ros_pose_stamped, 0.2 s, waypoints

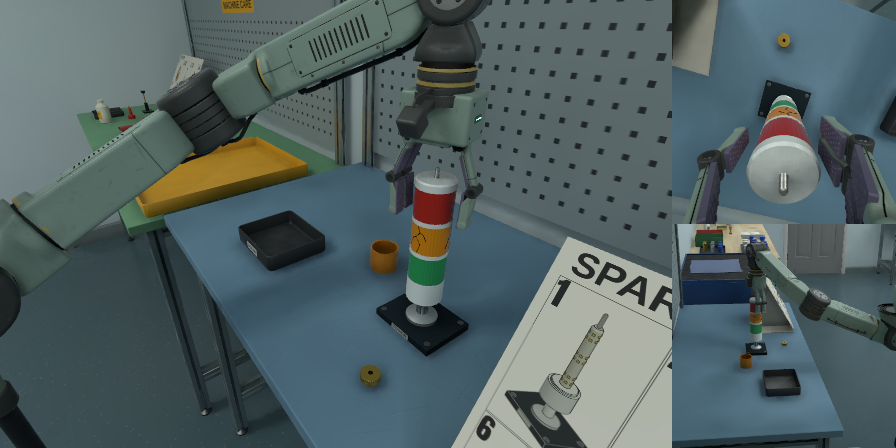R 792 -78 202, 0 0 -100, -54 84 0, 76. Base. Camera 536 -465 429, 27 83 -49, 95 -32 -2
pose: {position: {x: 0.7919, y: -0.0780, z: 0.2017}, orientation: {x: 0.279, y: -0.960, z: 0.000, w: 0.003}}
gripper: {position: 0.0759}
base: {forward: 0.0000, left: 0.0000, turn_left: 0.000}

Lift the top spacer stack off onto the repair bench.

pose: {position: {x: 0.7971, y: -0.0753, z: 0.2005}, orientation: {x: 0.281, y: -0.960, z: -0.002, w: -0.001}}
gripper: {position: 0.0736}
base: {forward: -0.0001, left: 0.0000, turn_left: 0.000}
